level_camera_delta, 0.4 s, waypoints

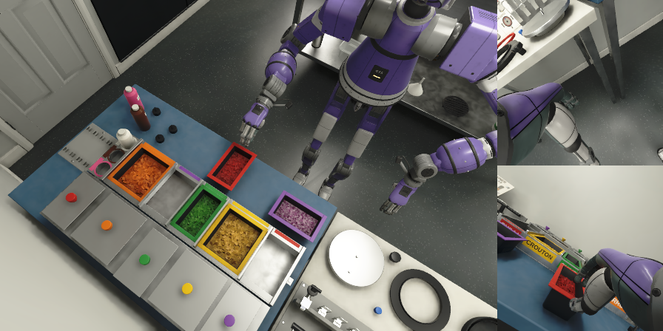R 30 947 580, -30 83 -47, -45 -56 -70, 30, tips 15 25 125, 23 70 125, 6 70 125, -10 40 66. L 626 1144 435, 12 97 22, 47 -25 85, 96, tips 15 12 123, 21 -106 124, 4 -106 125, -13 -107 122. Base. Camera 1894, 3 89 45, 100 -3 0

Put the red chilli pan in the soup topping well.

R488533480500500500492t500505500i501496500m501496500r500500500 L500500500 B500500500
